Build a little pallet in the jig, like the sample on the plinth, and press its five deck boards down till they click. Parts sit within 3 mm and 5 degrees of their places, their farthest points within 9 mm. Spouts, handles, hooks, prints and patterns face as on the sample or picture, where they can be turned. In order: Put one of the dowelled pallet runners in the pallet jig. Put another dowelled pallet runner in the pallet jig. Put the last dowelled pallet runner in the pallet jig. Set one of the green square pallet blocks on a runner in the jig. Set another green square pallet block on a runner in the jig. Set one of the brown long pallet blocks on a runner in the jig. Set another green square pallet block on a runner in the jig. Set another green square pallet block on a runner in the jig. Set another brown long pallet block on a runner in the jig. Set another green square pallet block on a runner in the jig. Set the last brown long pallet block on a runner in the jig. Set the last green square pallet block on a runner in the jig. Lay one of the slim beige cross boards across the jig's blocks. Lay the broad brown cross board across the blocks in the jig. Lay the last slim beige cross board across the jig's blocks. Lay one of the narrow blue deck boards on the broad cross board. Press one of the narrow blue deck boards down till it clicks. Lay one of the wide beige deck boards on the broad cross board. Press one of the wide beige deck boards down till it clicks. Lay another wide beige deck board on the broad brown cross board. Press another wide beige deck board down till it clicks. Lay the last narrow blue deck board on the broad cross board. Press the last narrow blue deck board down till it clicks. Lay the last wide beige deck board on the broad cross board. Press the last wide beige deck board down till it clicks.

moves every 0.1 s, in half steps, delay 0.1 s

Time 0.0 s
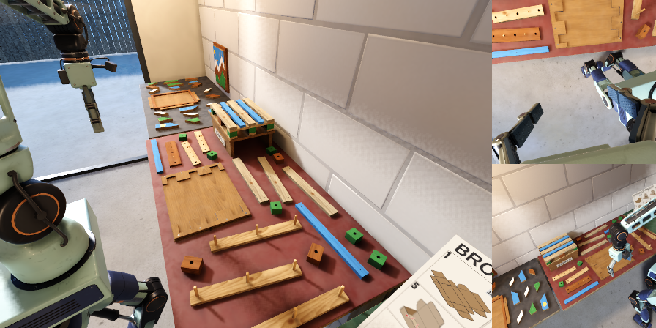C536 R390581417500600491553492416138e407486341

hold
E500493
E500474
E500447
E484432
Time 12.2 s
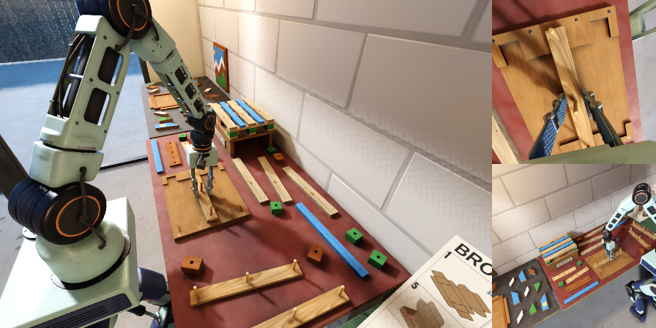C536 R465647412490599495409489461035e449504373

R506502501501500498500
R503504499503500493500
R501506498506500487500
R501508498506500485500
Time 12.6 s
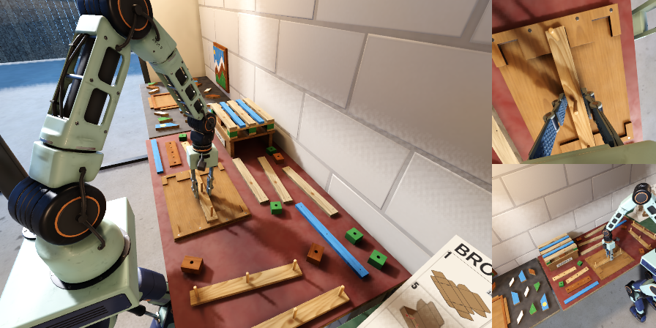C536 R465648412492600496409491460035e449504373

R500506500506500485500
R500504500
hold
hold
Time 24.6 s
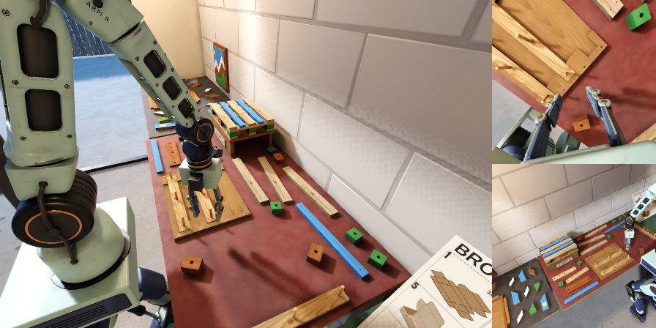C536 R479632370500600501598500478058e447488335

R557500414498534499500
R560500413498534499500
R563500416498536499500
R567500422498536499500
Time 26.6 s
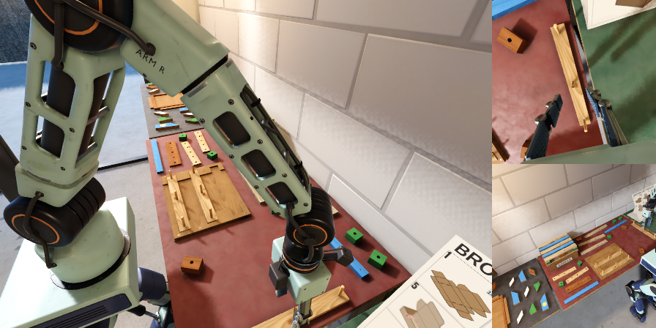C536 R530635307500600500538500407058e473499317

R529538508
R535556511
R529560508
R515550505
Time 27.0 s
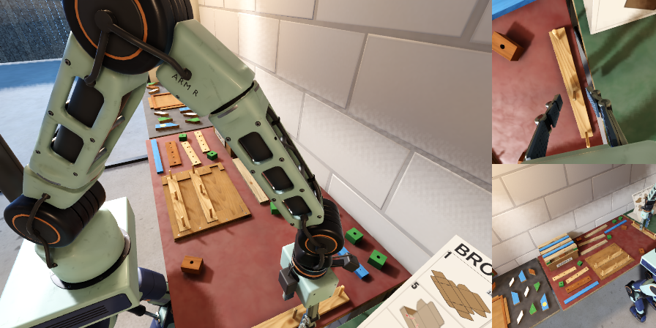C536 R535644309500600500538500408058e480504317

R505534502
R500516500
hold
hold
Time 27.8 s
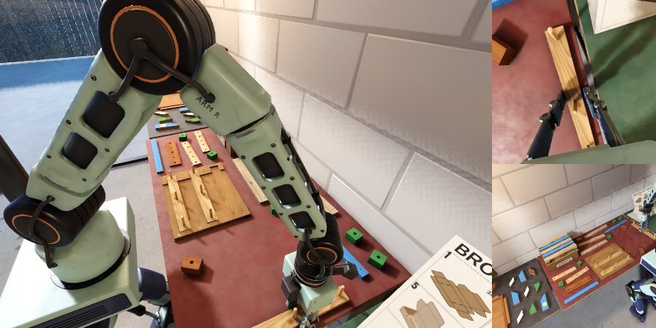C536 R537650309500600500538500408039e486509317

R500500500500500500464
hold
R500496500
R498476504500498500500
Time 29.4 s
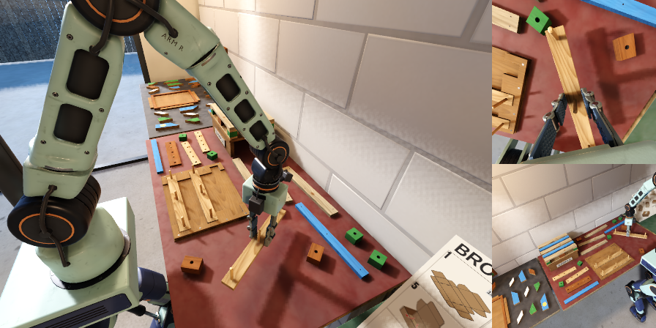C536 R515636356497600497587501451035e469497334

R456500596502464505500
R456500596502464505500
R456500596502464505500
R456500596502462505500
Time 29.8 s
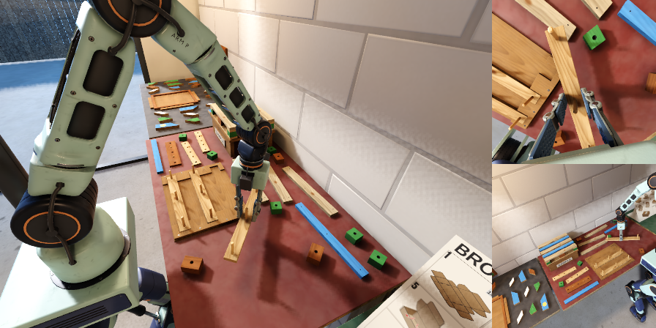C536 R506636377494600495597505476035e469498342

R457500595503462503500
R457500595503464503500
R456502596502464505500
R456504596502464505500
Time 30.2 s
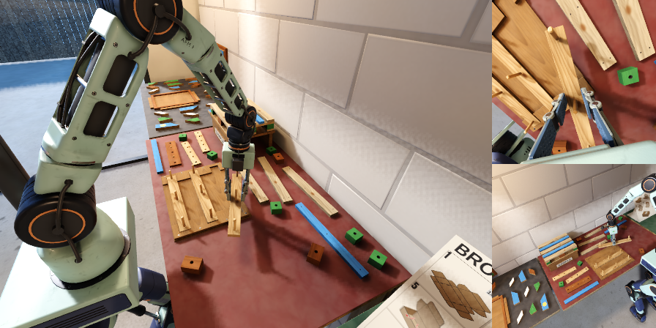C536 R496636398493600494600508504035e469502351

R456506596502464505500
R457510595505464504500
R459516589505466504500
R470526563503476503500
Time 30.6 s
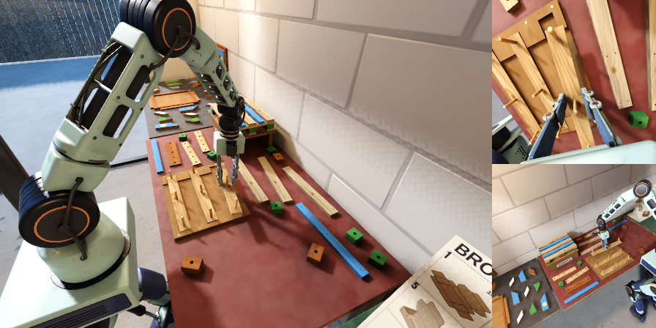C536 R487638419490599493594511531035e471508362

R485532535502488501500
R494522515502496501500
R498508504
hold
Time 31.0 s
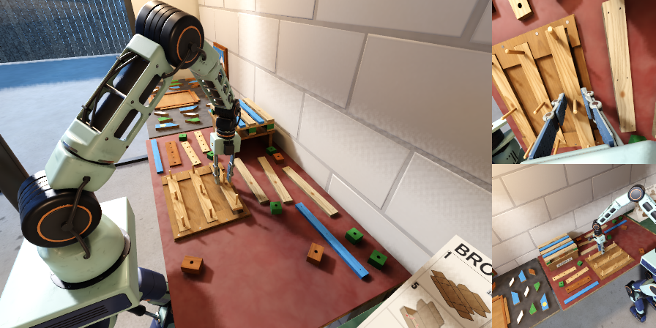C536 R484644426490599493591512539035e472515369

hold
R502506496
R503512493
R504514495
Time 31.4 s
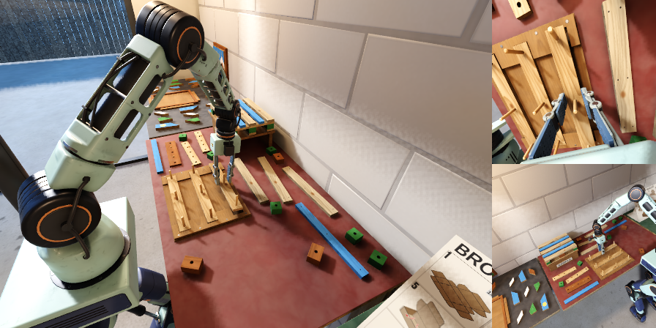C536 R484645426490599493591512539035e473515369

R503512499
R498508504
R498504505
R498502504503500499500
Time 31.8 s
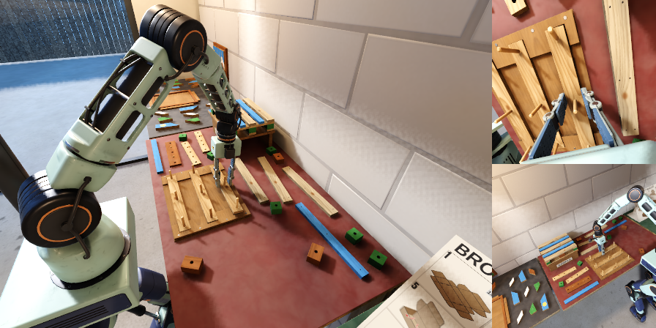C536 R484647426490599493591512539035e474516370

R500504500504500500500
R504504500504500502500
R506502501502500501500
R503504499502500495500
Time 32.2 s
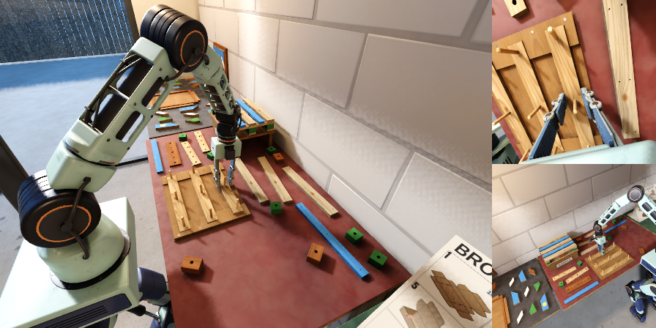C536 R484648426489599496591511539035e474516370

R499504497506500487500
R497506497506500485500
R497506497506500487500
R499504497503500493500
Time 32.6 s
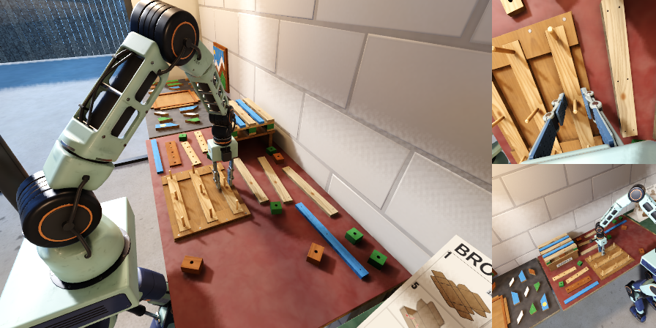C536 R484648426498600499592502540035e470513370

R499502497
R501502498500500500500
hold
R501502498500500500510
R499500497
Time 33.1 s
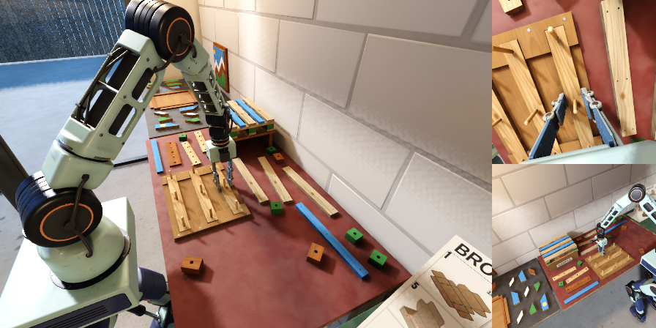C536 R484649426500600500592499540035e468512371

R499498497500500500509
hold
R502494501
R501474503
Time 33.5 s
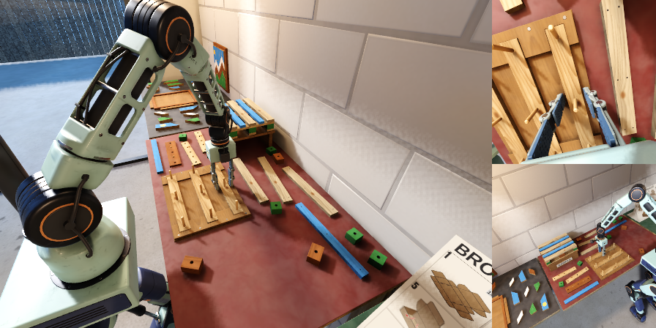C536 R484649426501600500592499540046e468512370

R500448500
R506420496500506500500
R520408489500514500503
R550426471501524498500
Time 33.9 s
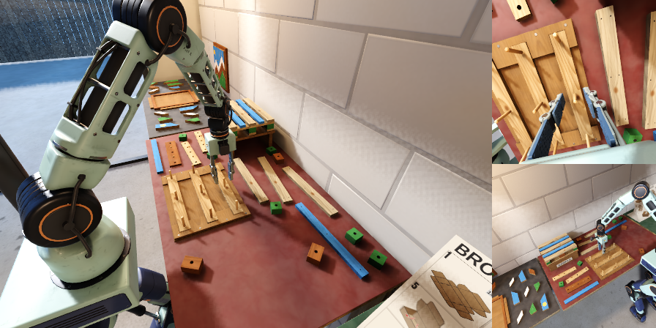C536 R484638425501600500592499538046e465507365

R576458457501530498500
R593484447501534498500
R596496446503534499500
R596500446503534499500
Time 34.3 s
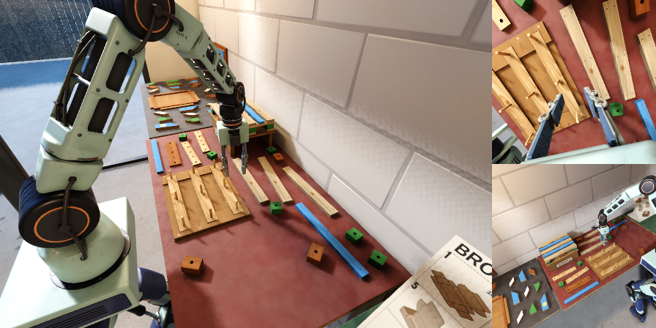C536 R499627417502600501598498518049e465502356

R596500446503534499500
R596502444501534498500
R596502446501534498500
R596500446501534498500
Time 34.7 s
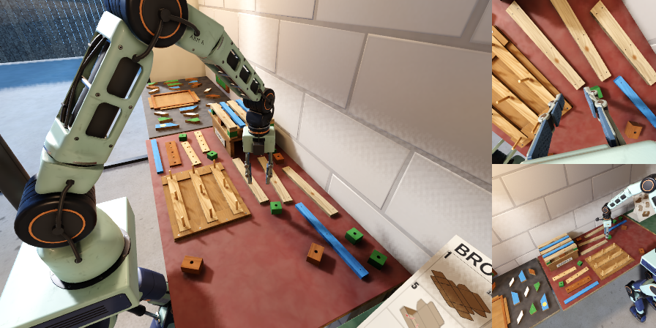C536 R520627405503600502600497492049e471503351

R596500446503534499500
R596500446503534497500
R594500445503534497500
R596500446503534497500
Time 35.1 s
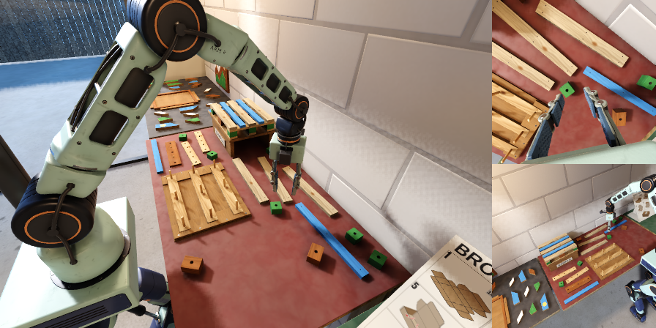C536 R540627393504600503594497467049e479507347

R596500446503534499500
R595500448503534499500
R595500448503534497500
R596500446503534497500
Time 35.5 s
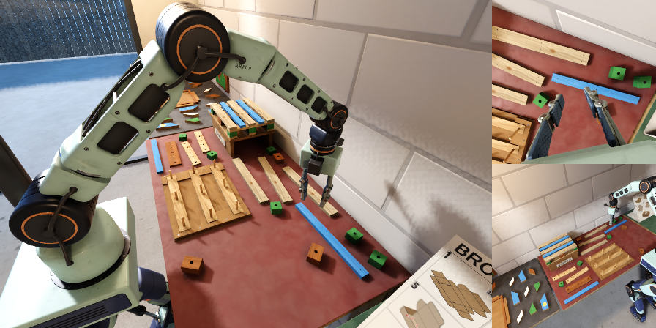C536 R561627381506600504583498444049e488515344

R594504445503532499500
R593518447503534499500
R584532452503534497500
R555544469503526497500
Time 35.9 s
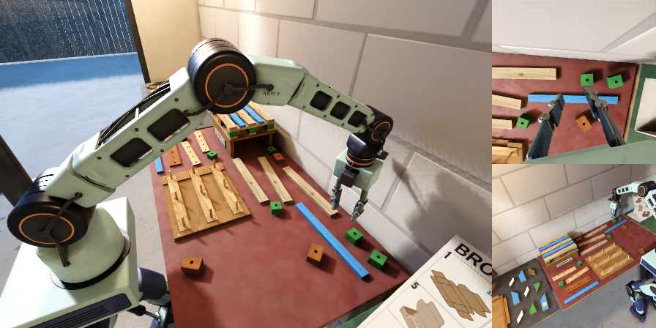C536 R582628369507600505566499425049e499527341

R526548485503518497500
R508532497501510498500
hold
hold
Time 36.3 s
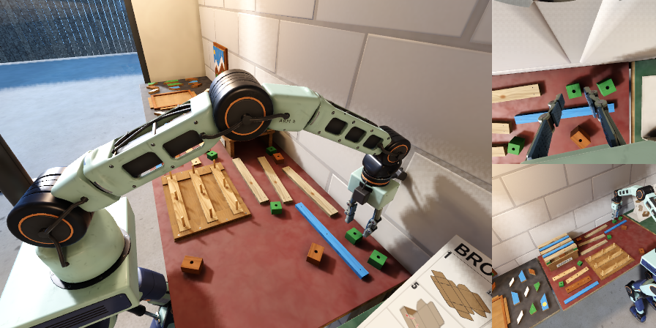C536 R589637364508599505554500416049e504536340

hold
hold
hold
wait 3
R498518499500502500500
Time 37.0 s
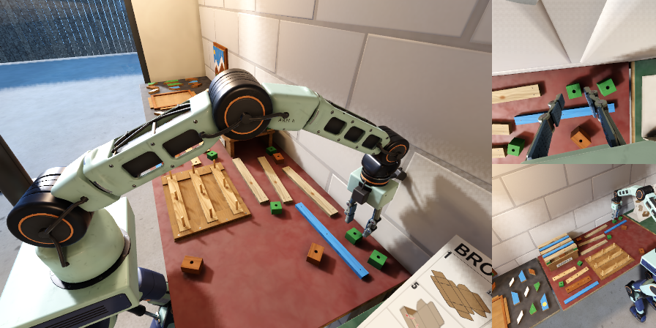C536 R589637364509599505554500416049e504535340

R498536499
R498548499
R502548501
R502538501
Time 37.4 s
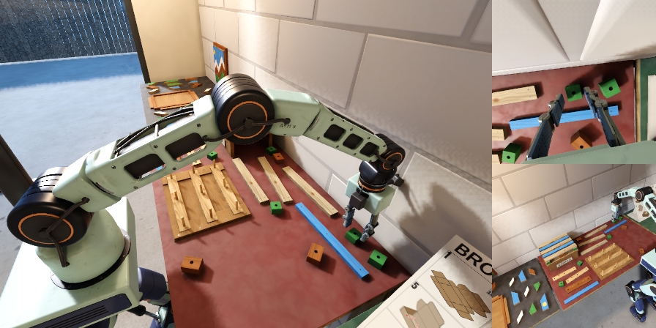C536 R589643364509599505553500415049e505538341

R502524501
hold
R500504500
hold
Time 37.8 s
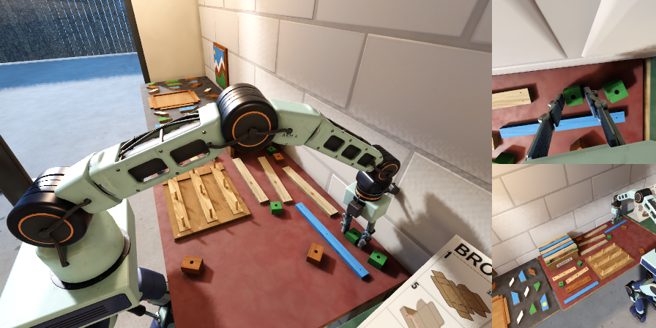C536 R589649364509599505553500415049e506541341

R502500501502502501460
R500498500502502501460
R500500500500500500460
R499500502500500500462
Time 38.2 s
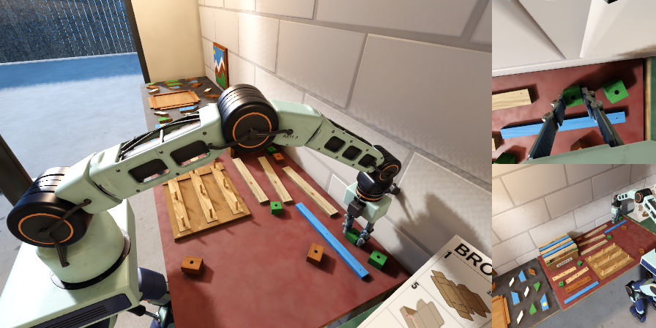C536 R589649364509599506552500415036e506542341

hold
hold
R500496500
R498472499
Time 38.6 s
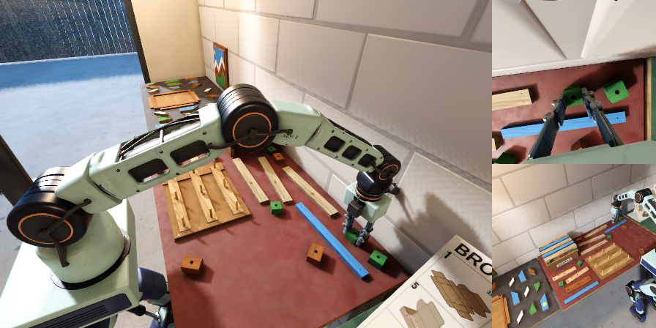C536 R589649364509599506552500415035e506542341

R493446501
R473422508500502500500
R450416515500504500500
R425426522498504499500
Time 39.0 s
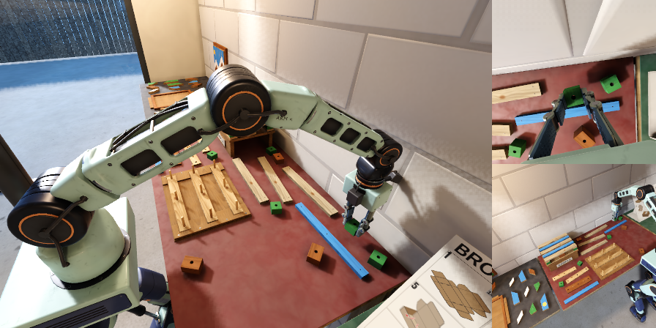C536 R585637366509599506551500414035e503534340

R407448527499504502500
R399470532499504502500
R395482531499504502500
R392492532499504502500
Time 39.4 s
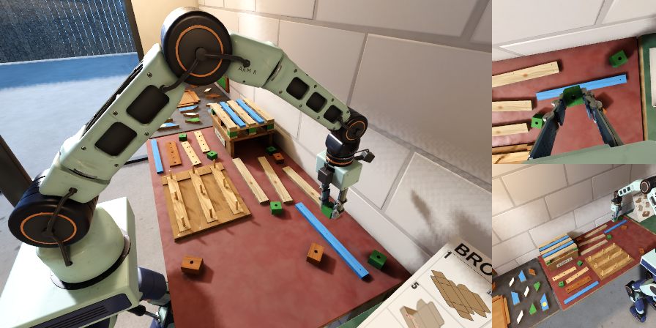C536 R565626372510599505549500413035e488514342

R392496532498506504500
R392500532
R392500533499504502500
R392500533499506502500
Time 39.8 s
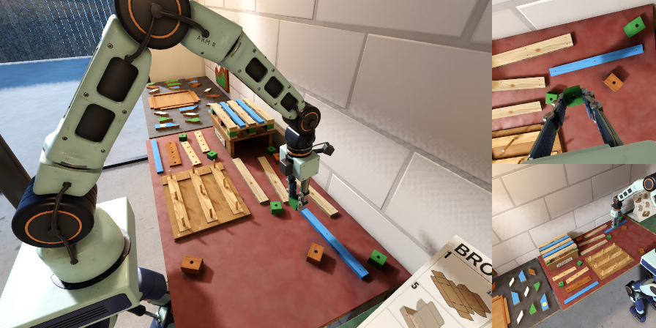C536 R542626379510599505546499411035e474503345

R392500533
R394502532501504503500
R394502532502504501500
R392504532500504500500
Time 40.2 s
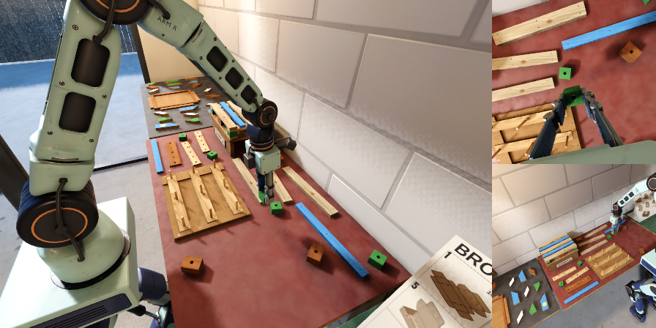C536 R519626386510599505542500409035e461496347

R398506530499504502500
R422516523499504502500
R452522514
R477516507
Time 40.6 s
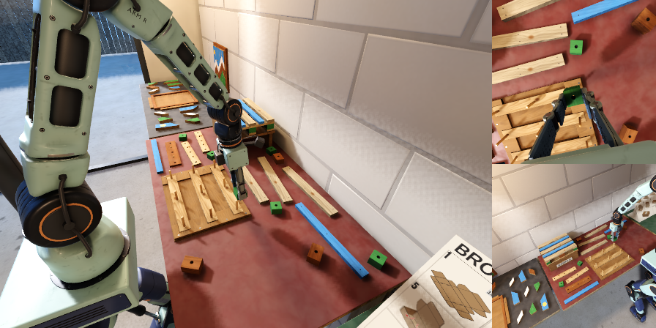C536 R499628392511599504540500408035e451492349

hold
R500500500
hold
R500502500
R498512499
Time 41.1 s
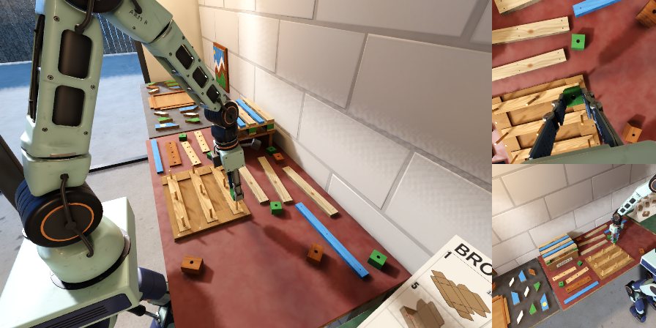C536 R498630393510599504540500408035e451493350

R497524501499500502500
R497526501
R499522502
R498524499
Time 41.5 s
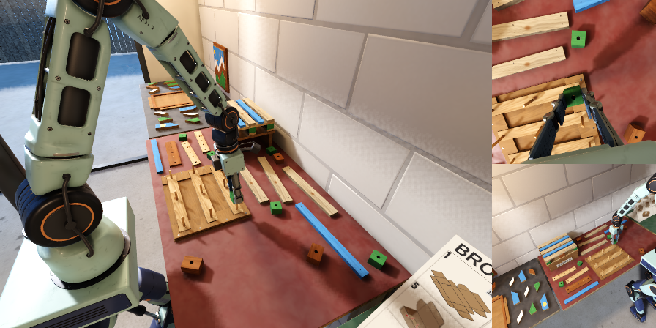C536 R497634393509600504540500408035e453494352

R500532500
R500544500
R500552500499502502500
R500548500
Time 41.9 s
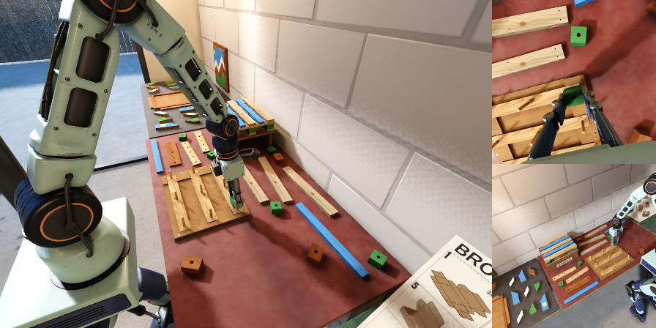C536 R497640393509599504540500408035e456497356

R500538500500500500500
R500522500
hold
hold
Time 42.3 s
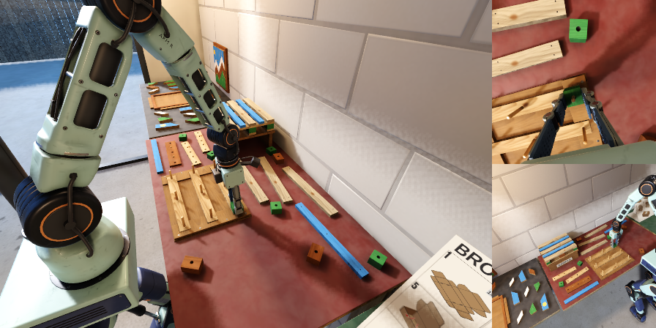C536 R497645393509599504539500408035e459500359

R500506500499500502510
R500500500
hold
R500496500
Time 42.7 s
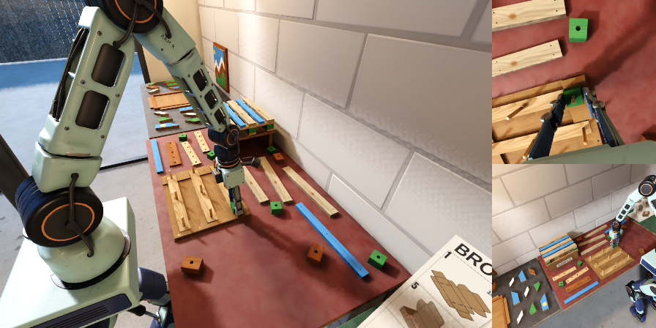C536 R497646393508600503539500408045e459500359

hold
R500494500
R500476500500498500500
R502450501
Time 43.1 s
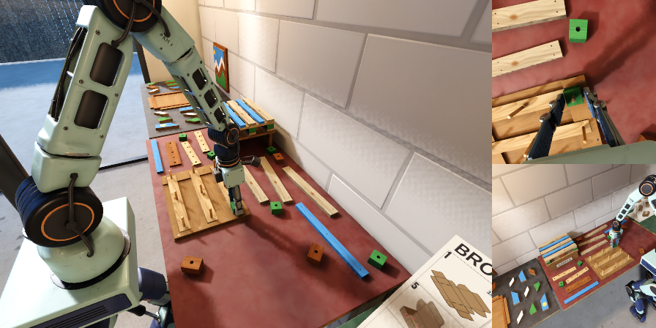C536 R497644393508600504539500408045e459500359

R509426495501496498500
R522410490501492498503
R545422478500490500500
R569442467502490501500
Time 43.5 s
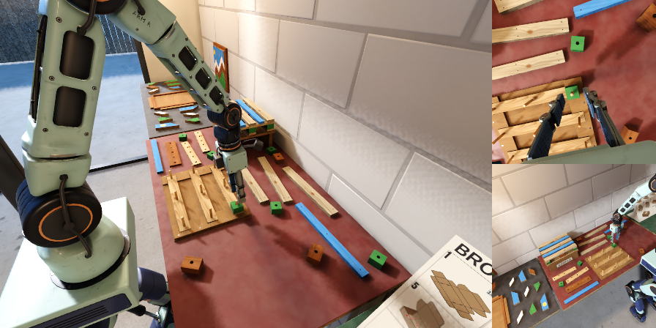C536 R500628391510599505543500410048e452493349

R586472459502492501500
R596490455501492498500
R596502455501492498500
R596502455501492498500
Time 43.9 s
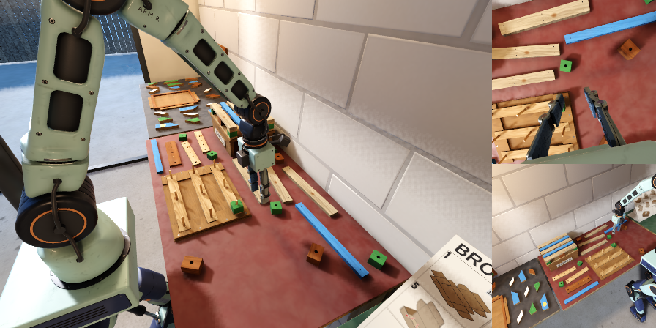C536 R519622382509599506549501413048e457493343

R594500454502490496500
R594500454502490496500
R594500454501492498500
R596500455502492496500
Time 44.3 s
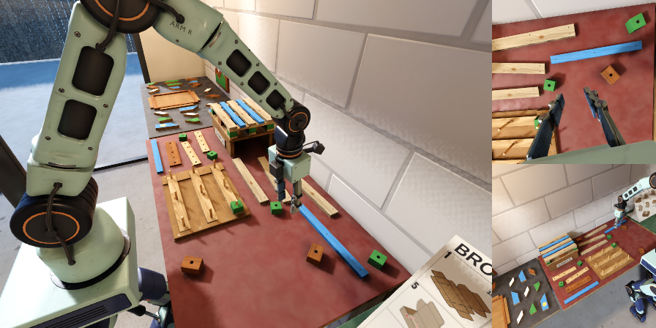C536 R540622372510599508555501417048e468497340

R596500455502492496500
R596500455502492496500
R596502455502492496500
R597502453502490496500
